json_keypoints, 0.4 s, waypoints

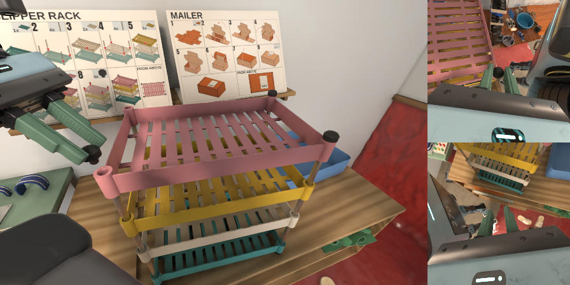R 297 -147 458, 15 55 -82, 96 -27 0, 24. L 252 273 496, 20 -67 -72, -96 -28 0, 23. Base. Head 27 36. Camera 162 40 636, 72 37 -59, 45 -89 0
{"right": {"points": [279.0, -212.8, 557.1, 276.5, -141.0, 458.5, 318.5, -152.9, 458.5]}, "left": {"points": [228.7, 352.8, 582.4, 231.3, 266.9, 495.9, 273.0, 278.9, 496.1]}, "base": [0.0, 0.0, 0.000], "head": [0.470, 0.627]}

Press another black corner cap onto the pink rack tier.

{"right": {"points": [278.1, -213.7, 557.3, 275.5, -141.9, 458.8, 317.6, -153.8, 458.7]}, "left": {"points": [228.0, 345.8, 568.3, 241.5, 262.9, 482.0, 261.1, 268.5, 482.1]}, "base": [-0.4, -0.1, 0.000], "head": [0.469, 0.628]}
